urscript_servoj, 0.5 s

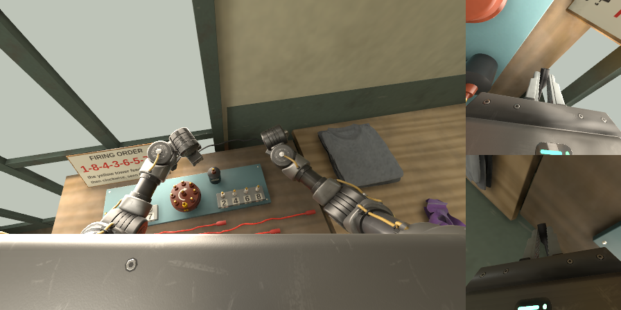R joints 25 11 -48 78 25 -84 -40, 576 -207 85, 36 -31 -88, -77 44 -47, 16. L joints 16 6 -20 90 -33 -87 3, 529 170 94, 29 7 -95, 73 63 27, 16. Torso joints 919. Base. Head 0 60. Camera 117 0 818, 50 0 -87, 0 -100 0
servoj([0.4406, 0.1982, -0.8349, 1.3584, 0.4315, -1.4730, -0.6942]) # right
rq_move(218) # right
servoj([0.2707, 0.1119, -0.3438, 1.5635, -0.5837, -1.5105, 0.0474]) # left
rq_move(219) # left
set_torso([0.919])
set_base([0.000, 0.000, 0.0000])
set_head([-0.0010, 1.0476])

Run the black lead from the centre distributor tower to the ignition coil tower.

servoj([0.3662, 0.2487, -0.8960, 1.5375, 0.6936, -1.3605, -0.5472]) # right
rq_move(254) # right
servoj([0.1844, 0.1714, -0.3593, 1.7466, -0.4670, -1.3442, 0.1726]) # left
rq_move(255) # left
set_base([0.000, 0.000, -0.0001])
